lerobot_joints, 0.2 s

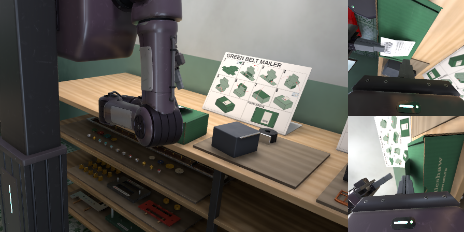R joints -7 16 -72 100 69 -6 -84, 408 -7 922, 98 4 -17, -17 -1 -99, 0. L joints 66 34 -74 99 -70 -13 73, 488 15 978, 12 -40 -91, 95 30 0, 0. Torso joints 812. Base. Camera -464 -748 1282, 73 60 -33, 65 -75 8
{"right_j1.pos": -6.7, "right_j2.pos": 15.6, "right_j3.pos": -71.6, "right_j4.pos": 99.8, "right_j5.pos": 69.0, "right_j6.pos": -5.8, "right_j7.pos": -83.9, "right_grip.pos": 0, "left_j1.pos": 66.5, "left_j2.pos": 33.8, "left_j3.pos": -73.9, "left_j4.pos": 98.6, "left_j5.pos": -70.4, "left_j6.pos": -13.1, "left_j7.pos": 73.3, "left_grip.pos": 0, "t1.pos": 811.9, "forward.pos": 0.0, "left.pos": 0.0, "turn_left.pos": 0.0}

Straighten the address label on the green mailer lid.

{"right_j1.pos": -7.2, "right_j2.pos": 15.8, "right_j3.pos": -71.7, "right_j4.pos": 96.6, "right_j5.pos": 68.4, "right_j6.pos": -4.1, "right_j7.pos": -80.9, "right_grip.pos": 0, "left_j1.pos": 61.9, "left_j2.pos": 31.3, "left_j3.pos": -75.5, "left_j4.pos": 94.4, "left_j5.pos": -65.1, "left_j6.pos": -16.8, "left_j7.pos": 68.9, "left_grip.pos": 0, "t1.pos": 812.8, "forward.pos": 0.1, "left.pos": -0.1, "turn_left.pos": 0.0}
